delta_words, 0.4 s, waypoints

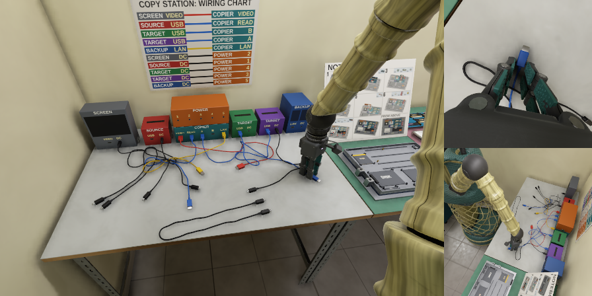R 328 591 569, 7 99 -8, -77 0 -64, 22. Base. Head -18 40. Camera 1412, 0 64 77, 100 0 0

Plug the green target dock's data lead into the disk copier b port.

R up 2 tipaway 0 close 11 B500500500 E502500
